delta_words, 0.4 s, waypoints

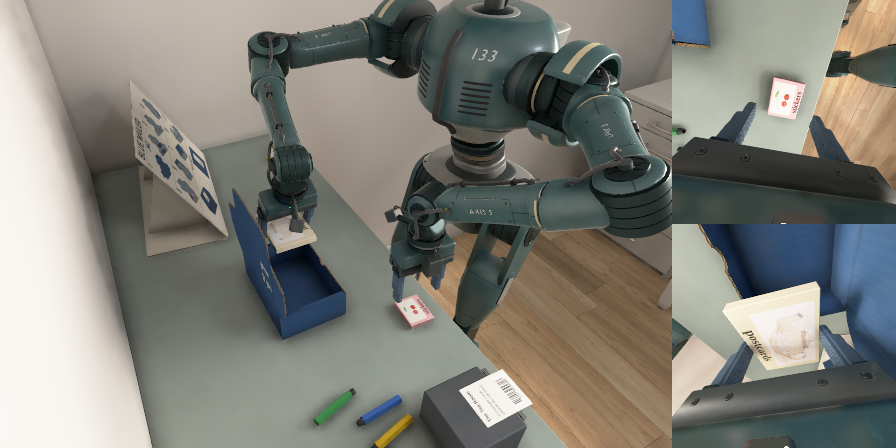R -112 656 809, -15 93 33, -89 1 -45, 91. L 157 694 656, 0 100 1, 92 0 40, 76. Base. Camera 770, 0 63 78, 100 0 0

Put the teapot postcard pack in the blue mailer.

R right 20 down 6 near 96 ccw 2 close 4 L down 1 B500500500
